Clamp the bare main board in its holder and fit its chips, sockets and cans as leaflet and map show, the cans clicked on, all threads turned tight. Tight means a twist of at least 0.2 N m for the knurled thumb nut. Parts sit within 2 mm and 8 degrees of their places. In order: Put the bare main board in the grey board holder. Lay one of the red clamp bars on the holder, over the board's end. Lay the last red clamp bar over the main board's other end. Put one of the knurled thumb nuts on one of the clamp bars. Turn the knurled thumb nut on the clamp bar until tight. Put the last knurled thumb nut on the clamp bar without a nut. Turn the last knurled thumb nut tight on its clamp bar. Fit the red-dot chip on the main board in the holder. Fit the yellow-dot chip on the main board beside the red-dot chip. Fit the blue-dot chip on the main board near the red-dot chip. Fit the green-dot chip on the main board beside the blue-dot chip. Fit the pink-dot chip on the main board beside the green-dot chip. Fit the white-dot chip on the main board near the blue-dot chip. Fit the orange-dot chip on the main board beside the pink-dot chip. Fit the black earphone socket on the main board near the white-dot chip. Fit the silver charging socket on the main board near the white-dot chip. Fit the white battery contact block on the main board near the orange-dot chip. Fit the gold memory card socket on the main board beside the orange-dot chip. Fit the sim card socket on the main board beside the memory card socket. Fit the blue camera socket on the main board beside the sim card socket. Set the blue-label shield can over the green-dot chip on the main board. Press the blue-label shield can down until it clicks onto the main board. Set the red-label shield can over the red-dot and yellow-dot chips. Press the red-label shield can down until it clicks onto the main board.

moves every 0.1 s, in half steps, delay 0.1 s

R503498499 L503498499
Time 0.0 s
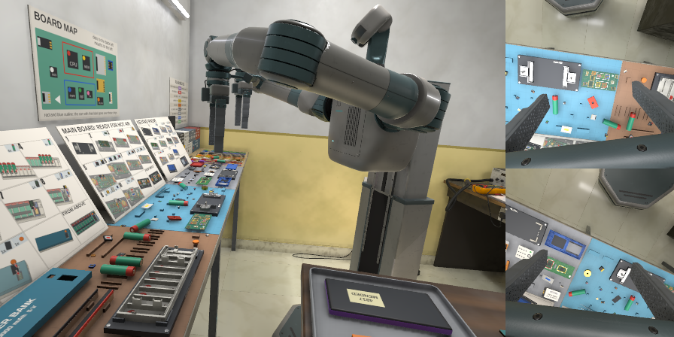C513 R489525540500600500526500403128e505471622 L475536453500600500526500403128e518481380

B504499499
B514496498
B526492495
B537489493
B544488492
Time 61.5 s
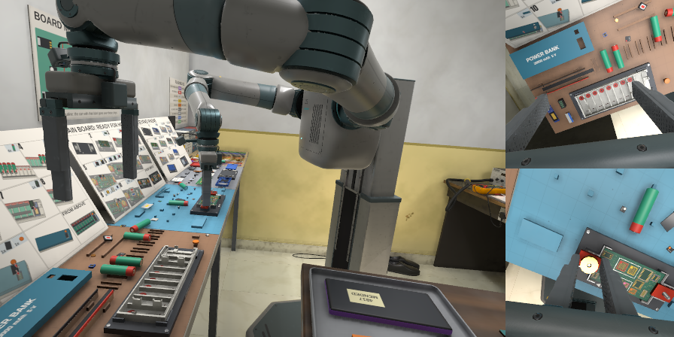C513 R467584466501600500475500597032e446485542 L440541361501600500527500596128e523484343

R501498503500344500500e500502496
R501498503500344500500
R501498503500344500500
R503500504500344500500e500500500
R503500504498344499500
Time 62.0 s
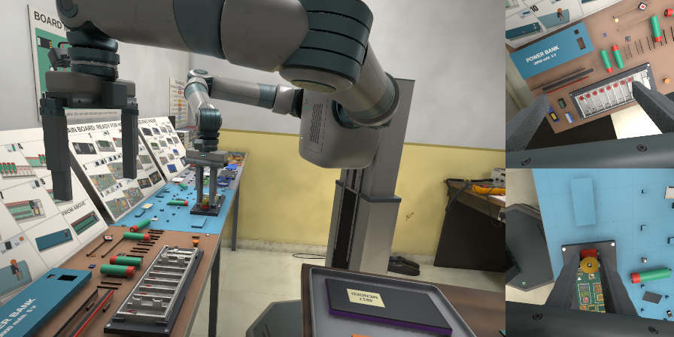C513 R467584466500600501402500517032e446485542 L440541361501600500527500596128e523483343

R502498501500344500500
R502498501500344500500
R502498501500344500500e500502496
R501498503500344500500
R501498503500344500500
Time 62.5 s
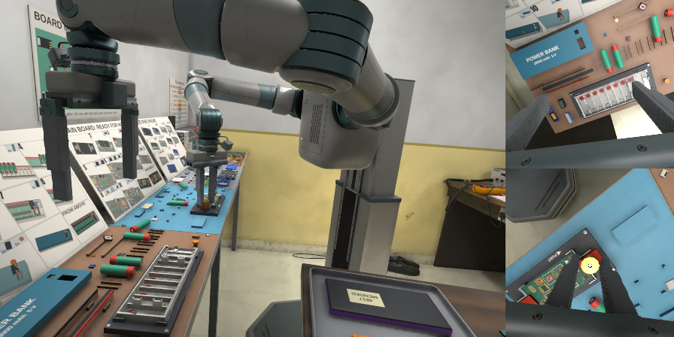C513 R467584466500600501435500424032e446485542 L440541361501600500527500596128e523484343

R501498503500344500500e500500500
R501498503500344500500
R502498501500344500500
R502498501500344500500e500500500
R502500501500344500500
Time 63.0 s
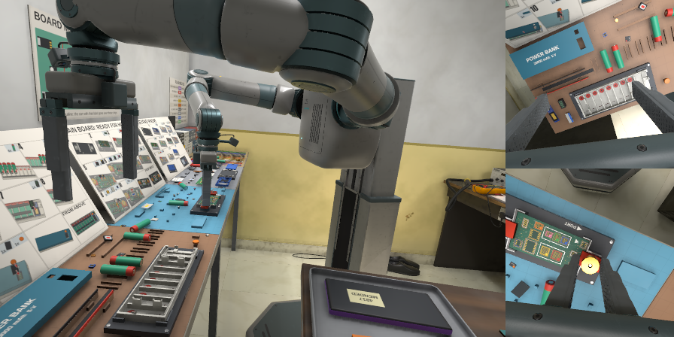C513 R467584466499600500532500405032e446485542 L440542361501600500527500596128e523484343

R501498503500344500500
R503498504500358500500
R503498504500398500500e500500500
hold
hold
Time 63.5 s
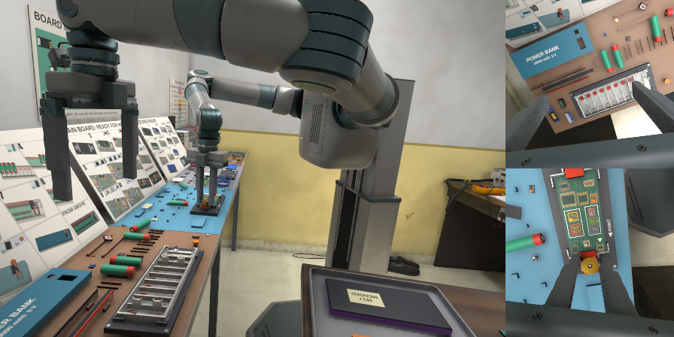C513 R467584466500600500594500467032e446485542 L440541361501600500527500596128e523484343

hold
hold
hold
R501498503500500500489
hold
hold
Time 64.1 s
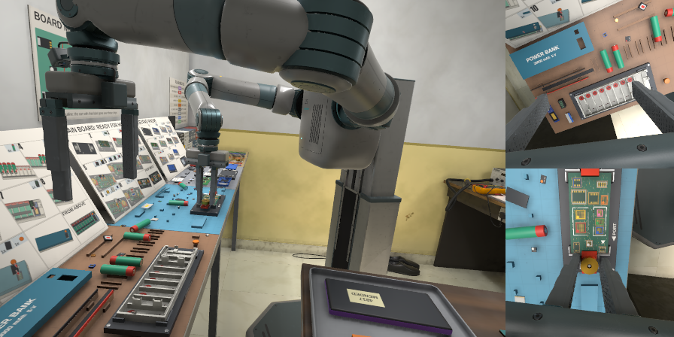C513 R467584466500600500599500483032e446485542 L440541361501600500527500596128e523484343

hold
R502498501500514500500
R502498501500556500500
R502498501500600500490
R502498501500632500500e499502502
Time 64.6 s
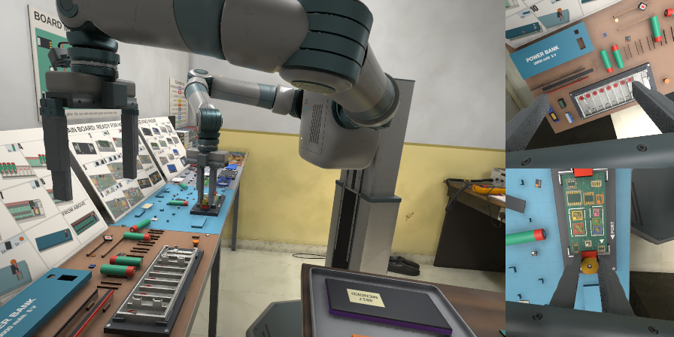C513 R467584466500600500595500470026e446485542 L440541361501600500527500596128e523484343

R501498503500648500500
R501498503500654500500
R501498503500656500500
R501498503499656502500e499500502
R501498503499656502500
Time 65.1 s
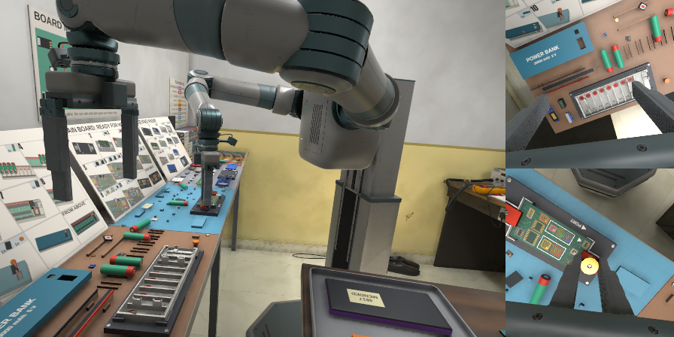C513 R467584466500600500538500407026e446485542 L440541361501600500527500596128e523484343

R501498503500656500500
R501498503500656500500e499500502
R501498503500656500500
R500498504500656500500
R500498504500656500500
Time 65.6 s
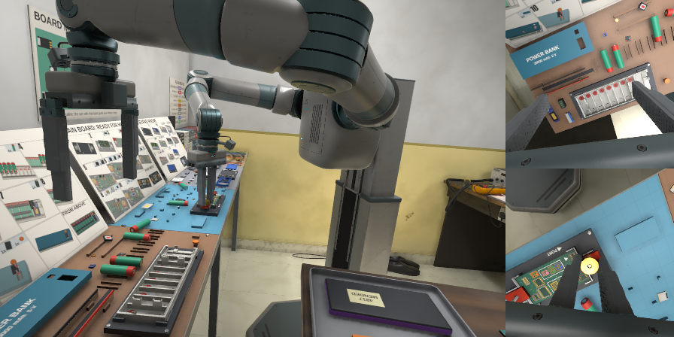C513 R467584466500600500432500427026e446485542 L440541361501600500527500596128e523484343

R500498504500656500500e499502502
R502498505500656500500
R502498505500656500500
R502498505500656500500e500502500
R503498504500656500500
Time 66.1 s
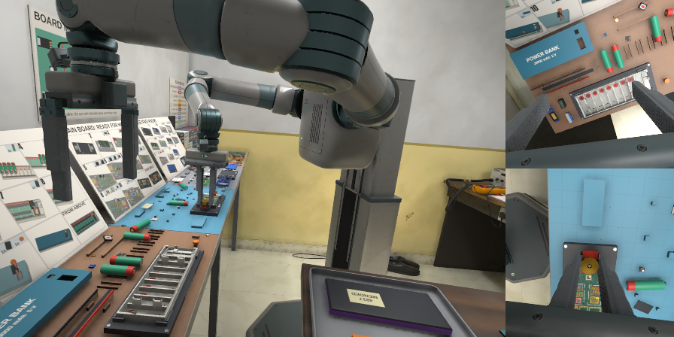C513 R467584466500600500401500511026e446486542 L440541361501600500527500596128e523483343

R503498504500656500500
R503498504500656500500e500504496
R503498504501658498500
R503498504501658498500e500502496
R503498504501656498500
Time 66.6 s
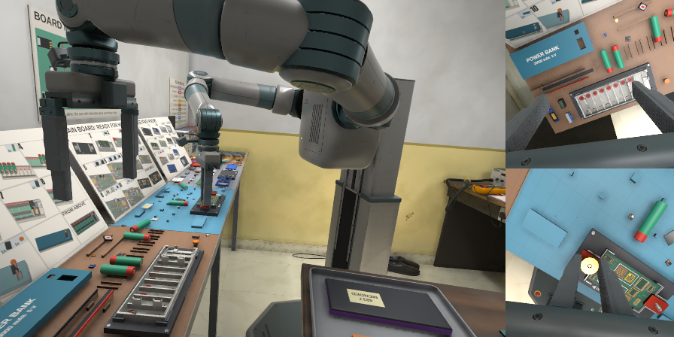C513 R467584466500600500469500595026e446486543 L440541361501600500527500596128e523483343

R503498504500656500500
R503498504500648500500e500500500
R503498504500610500500
R503498504500566500500
hold
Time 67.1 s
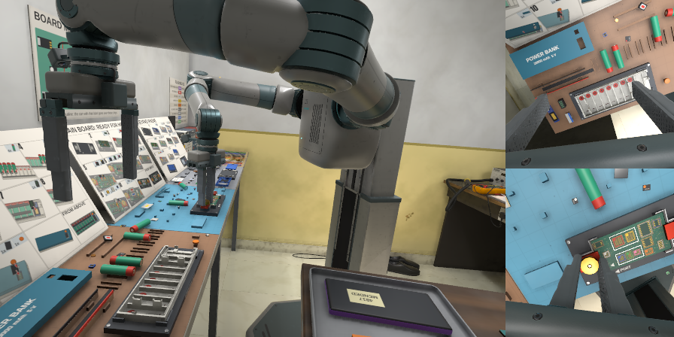C513 R467584466500600500554500584026e446486543 L440542361501600500527500596128e523484343

hold
hold
hold
R503498504500500500510
R503498504500498500506
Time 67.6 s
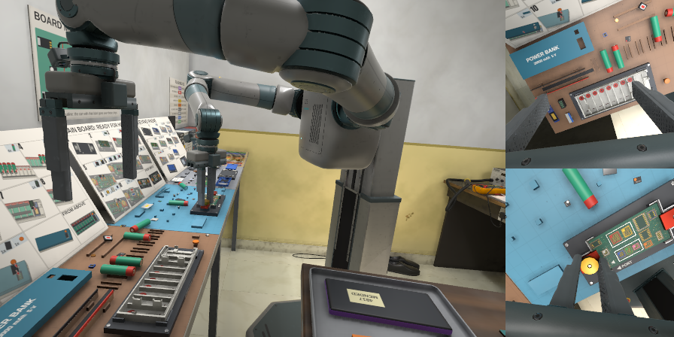C513 R467584466500600500564500576026e446486542 L440541361501600500527500596128e523484343

hold
R502498501
R502498501500492500500
R502498501500454500500
R502498501500410500500
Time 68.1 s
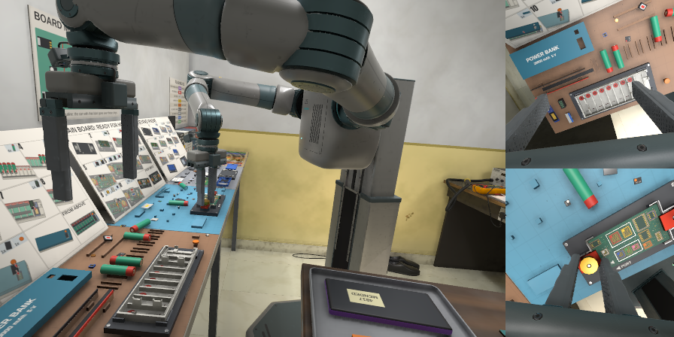C513 R467584466500600500563500578032e446486542 L440541361501600500527500596128e523484343

R502498501500372500500e500502496
R501500503500354500500
R501500503500348500500
R501500503500346500500e499500502
R501498503498344499500
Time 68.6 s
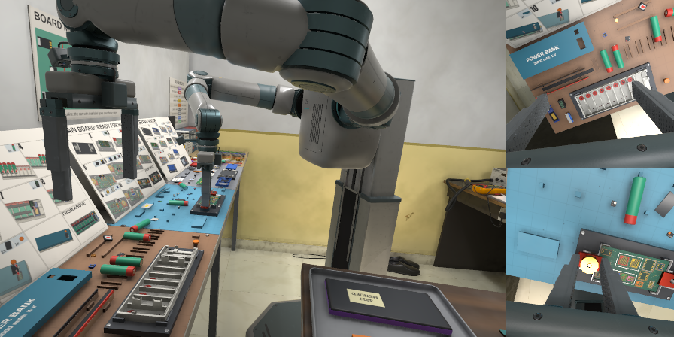C513 R467584466500600500493500600032e446486542 L440541361501600500527500596128e523483343

R501498503498344499500
R502498501500344500500e499498502
R502498501499344502500
R502498501499344502500
R501498503500344500500e500496500
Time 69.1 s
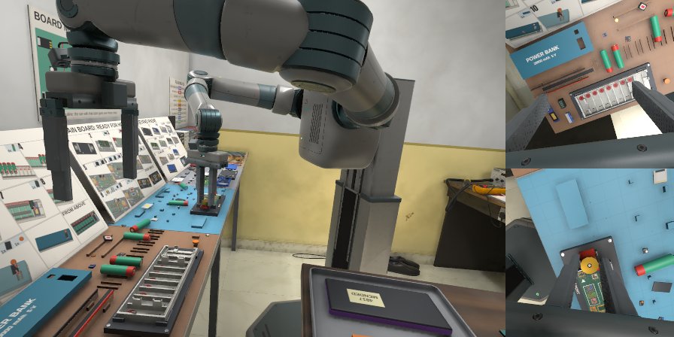C513 R467584466500600500407500536032e446486542 L440541361501600500527500596128e523484343

R501498503500344500500
R501498503500344500500
R503498504500344500500
R503498504500344500500e500500500
R501498503500344500500
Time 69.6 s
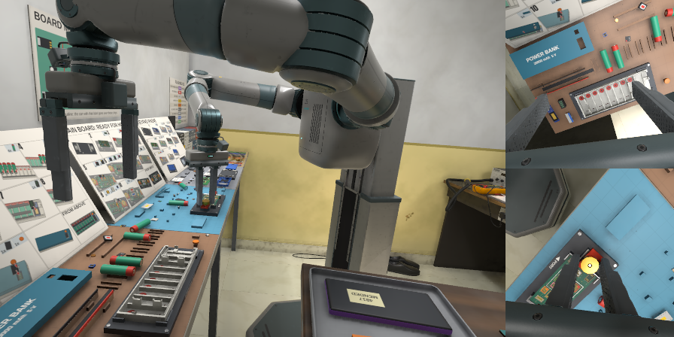C513 R467584466500600500422500438032e446486542 L440541361501600500527500596128e523484343

R502498501500344500500
R502498501500344500500e500502496
R502498501500344500500
R501498503500344500500
R501500503500344500500e500498500
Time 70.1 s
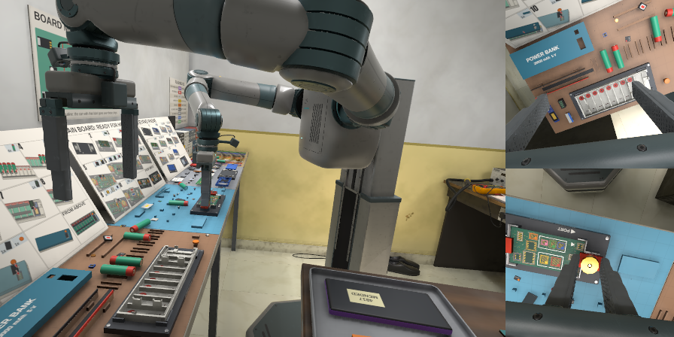C513 R467584466500600500514500401032e446485542 L440541361501600500527500596128e523483343

R501500503499344502500
R501498503499342502500
R503498504499346502500
R503498504500380500500
R503498504500426500500
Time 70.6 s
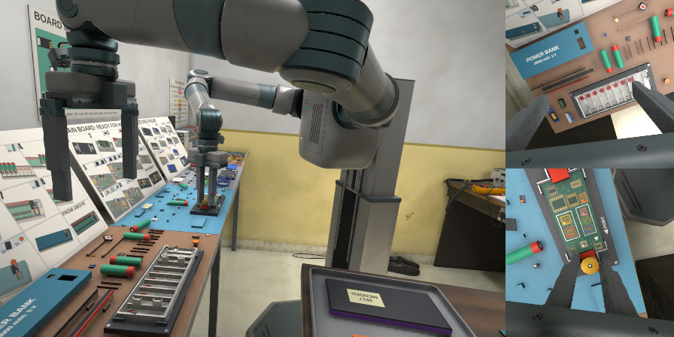C513 R467584466500600499592500461032e446485542 L440541361501600500527500596128e523484343

R502498501
hold
hold
hold
R501498503500500500489
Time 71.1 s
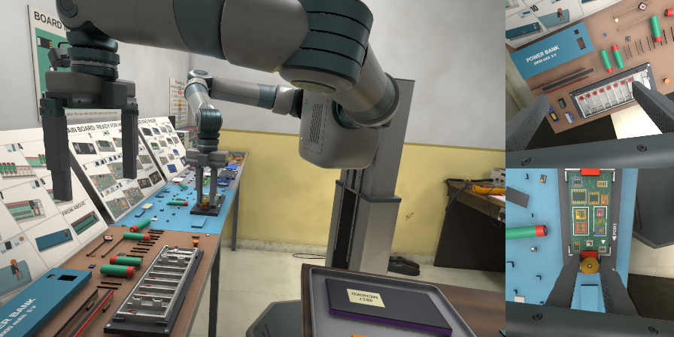C513 R467584466500600500599500483032e446486542 L440541361501600500527500596128e523484343

hold
R501498503500504500494
R501498503500538500500e501498494
R501498503500582500500
R501498503500622500500
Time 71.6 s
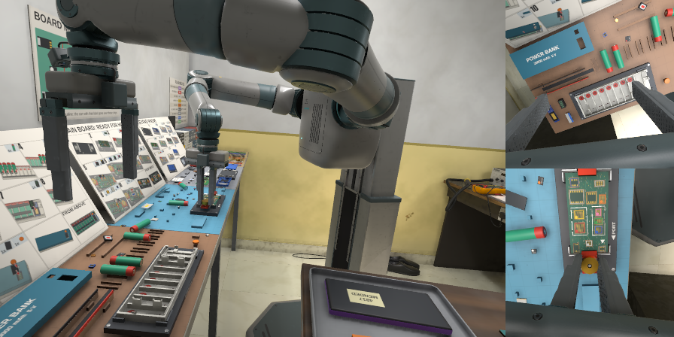C513 R467584466500600500597500475024e446485542 L440541361501600500527500596128e523483343

R501498503500644500500e501502494
R501498503500652500500
R503498504500656500500
R503498504501656498500e500500500
R503498504501656498500
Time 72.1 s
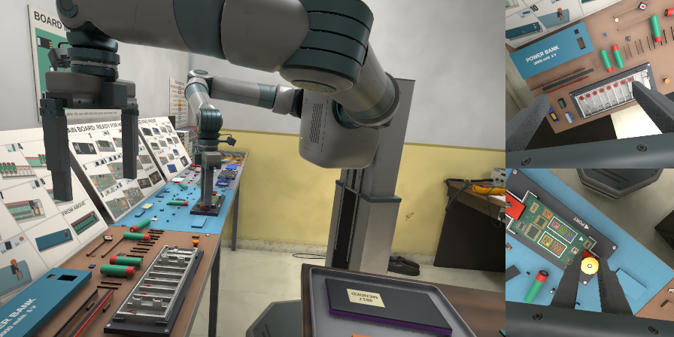C513 R467584466500600500546500411024e446485542 L440542361501600500527500596128e523483343

R503498504501656498500
R503498504500656500500
R503498504500656500500e499502502
R503498504500656500500
R503498504501656498500
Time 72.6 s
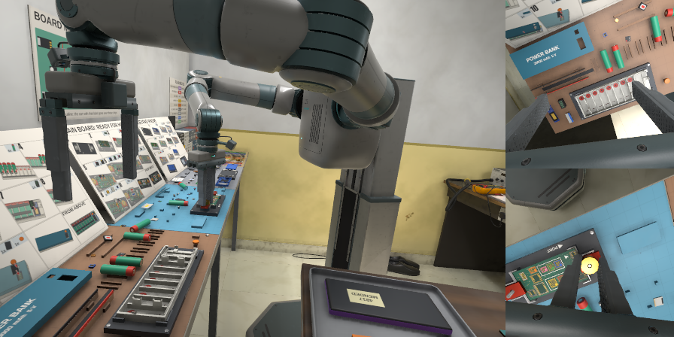C513 R467584466500600500447500416024e446485542 L440541361501600500527500596128e523484343

R503498504501656498500e499504502
R503498504499656497500
R503498504500656500500
R503498504500656500500e499504502
R503498504500656500500
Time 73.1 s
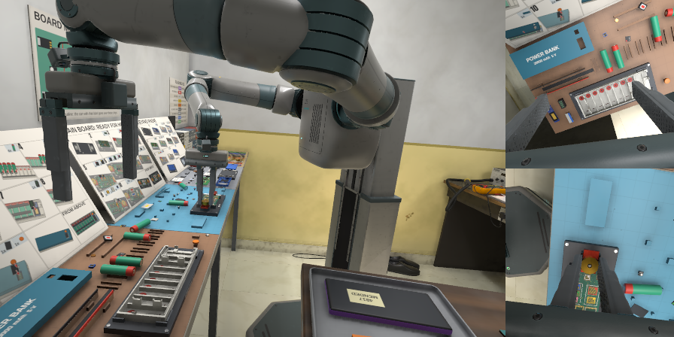C513 R467584466500600500401500513024e446486542 L440541361501600500527500596128e523483343

R503498504501658498500e500498500
R503498504501658498500
R503498504501656498500
R503498504500656500500
R503498504500656500500e499502502
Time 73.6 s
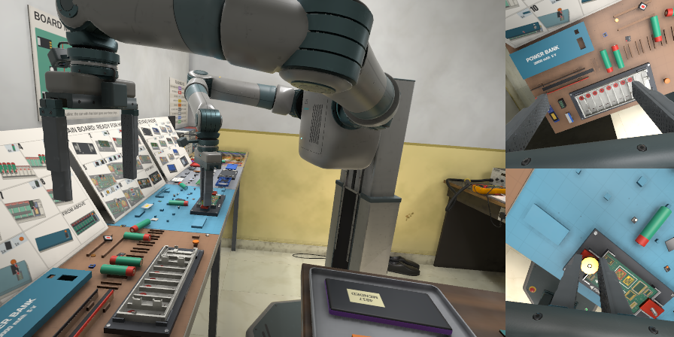C513 R467585466500600500452501588024e446486542 L440542361501600500527500596128e523484343

R503498504500656500500
R503498504500656500500
R503498504500628500500
R503498504500584500500
hold
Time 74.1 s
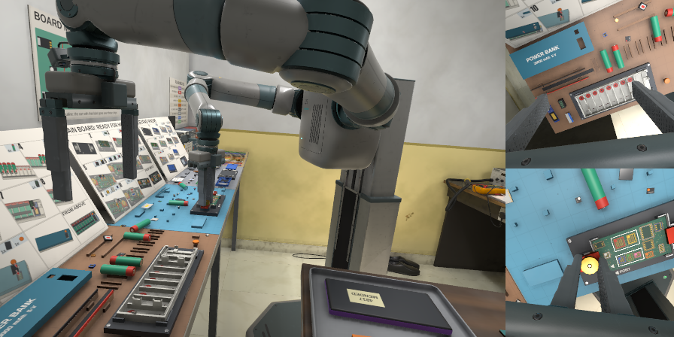C513 R467585466500600500555501583024e446486543 L440541361501600500527500596128e523484343

hold
hold
hold
R503498504500500500510
R503498504500498500507
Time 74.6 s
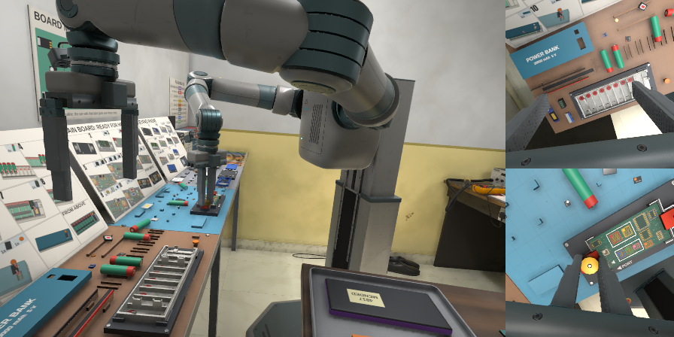C513 R467585466500600500565501576024e446487543 L440541361501600500527500596128e523484343

hold
R502498501500470500500e500500496
R502500501500426500500
R502500501500384500500e500494500
R502500501498358499500
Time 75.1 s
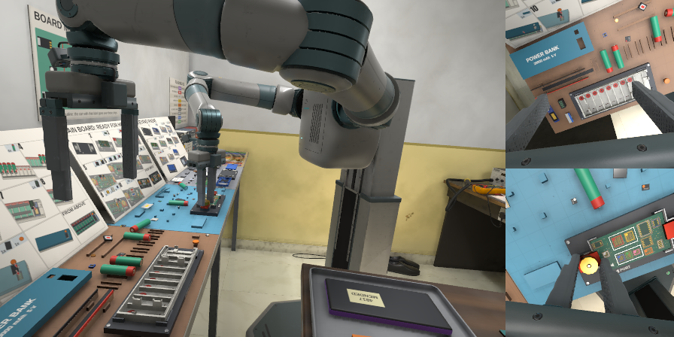C513 R467585466500600500548500588031e446486543 L440541361501600500527500596128e523483343

R502498501498348499500
R501498503500346500500
R501498503499344502500e500498500
R501498503499344502500
R502498501499344502500
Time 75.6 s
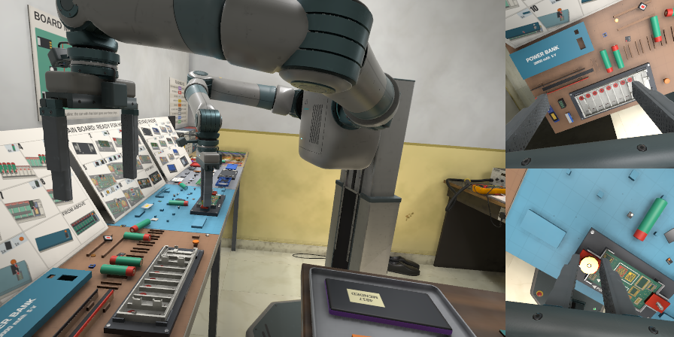C513 R467585466500600500452501588031e446486543 L440541361501600500527500596128e523484343

R502498501500344500500
R501498503500344500500e500502496
R501498503500344500500
R503498504500344500500
R503498504499344502500e500498500
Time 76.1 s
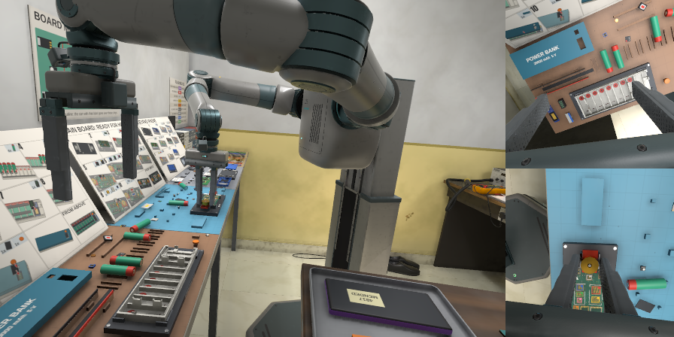C513 R467585466501600500400501503031e446486542 L440541361501600500527500596128e523483343

R504498502500344500500
R502498501500344500500
R501498503500344500500e500498500
R501498503500344500500
R501498503500344500500
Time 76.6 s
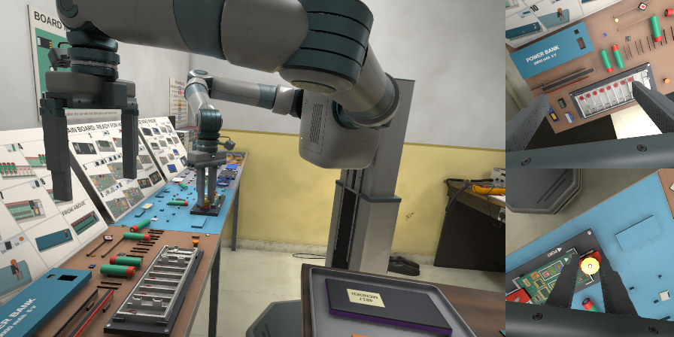C513 R467585466500600500447500415031e446485542 L440542361501600500527500596128e523484343

R501498503500344500500
R501498503500344500500e499500502
R501498503500344500500
R501498503499344502500
R502500501499344502500e500498500
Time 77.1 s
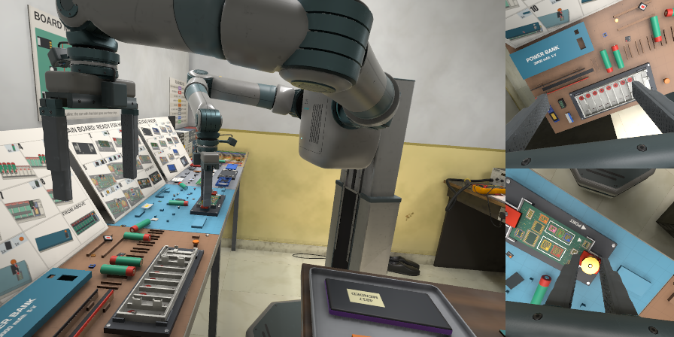C513 R467585466500600500546500411031e446485542 L440541361501600500527500596128e523484343

R502500501499344502500
R502498501500364500500
R501498503500408500500
R501498503
hold
